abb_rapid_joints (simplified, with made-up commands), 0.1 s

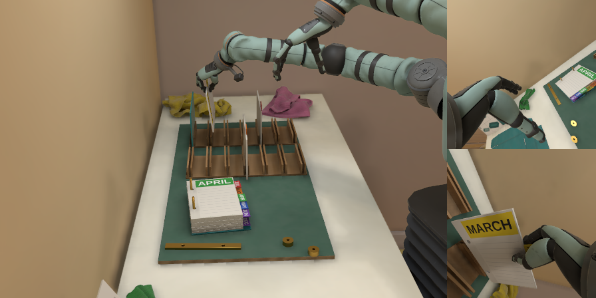R joints 60 80 -37 53 75 -70 13, 567 -696 211, -10 -49 -86, 98 -21 0, 0, tips 13 33 104, 20 43 105, 6 43 105. L joints 146 27 -92 69 -106 99 -139, 484 -98 445, 0 0 -100, -100 0 0, 81, tips 13 10 103, 18 -89 104, 3 -90 105. Torso joints 231. Base. Camera 875 928 800, -19 -88 -44, -97 23 -3
T_ROB_R: MoveAbsJ [60.0,79.8,-37.2,53.4,75.3,-70.2,13.0], v10, fine, tool0;
T_ROB_R: g_MoveTo 0.0;
T_ROB_R: Set_thumb [12.8,32.9,103.7];
T_ROB_R: Set_index [20.3,43.0,105.3];
T_ROB_R: Set_middle [5.7,43.5,104.8];
T_ROB_L: MoveAbsJ [145.7,27.0,-92.0,68.8,-105.5,99.3,-139.3], v10, fine, tool0;
T_ROB_L: g_MoveTo 80.6;
T_ROB_L: Set_thumb [12.7,10.3,103.3];
T_ROB_L: Set_index [17.8,-89.0,104.3];
T_ROB_L: Set_middle [3.4,-89.5,105.3];
Set_torso [230.8];
Set_base [0.0,0.0,0.0];

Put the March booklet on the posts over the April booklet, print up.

T_ROB_R: MoveAbsJ [65.9,80.3,-36.6,56.6,76.7,-80.0,17.1], v400, fine, tool0;
T_ROB_R: Set_thumb [18.6,67.8,80.7];
T_ROB_R: Set_index [14.1,23.4,94.5];
T_ROB_R: Set_middle [3.3,26.2,93.1];
T_ROB_L: MoveAbsJ [145.6,26.9,-92.0,68.7,-105.6,99.2,-139.3], v10, fine, tool0;
